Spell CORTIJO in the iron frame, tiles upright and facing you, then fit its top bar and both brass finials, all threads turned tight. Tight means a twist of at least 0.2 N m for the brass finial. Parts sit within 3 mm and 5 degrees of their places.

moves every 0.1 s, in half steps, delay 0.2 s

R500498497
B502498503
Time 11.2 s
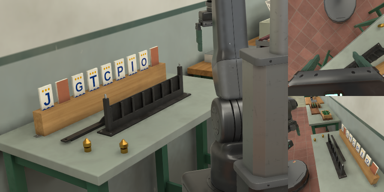C518 R558592653500600500402500479110e551505565

B508494509
B516489518
R501502504 B524483527
B532478536
B538474544
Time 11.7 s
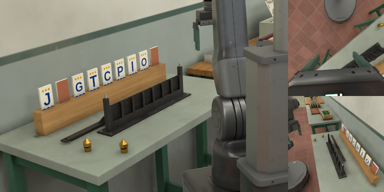C518 R556591657500600500403500475110e552505568

B544471550
B549468556
B553465560
B556463563
B557463565
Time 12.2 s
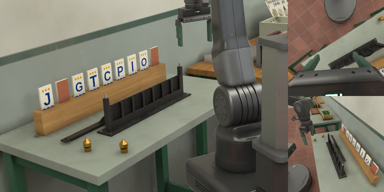C518 R540591681500600500409500458110e553505591

B557463565
B556463564
B555464562
B551467558
B547470553
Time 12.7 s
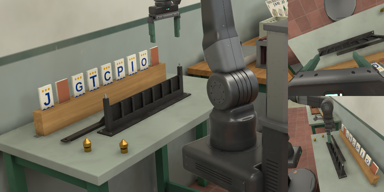C518 R514592708500600500422500437110e548505623

B541473547
B535476540
B527481532
B520486523
B512491514
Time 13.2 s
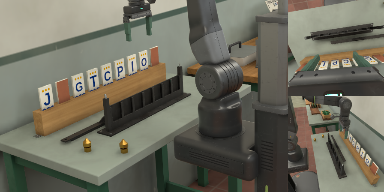C518 R490592723500600500435500424110e538505647

hold
hold
hold
hold
hold
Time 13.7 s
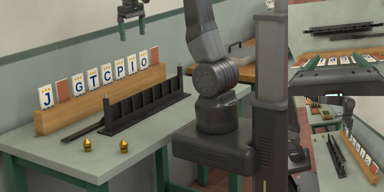C518 R485591725500600500437500422110e535505652

hold
hold
R491504502500496500460
R478512505500488500460
R462522511500464500460
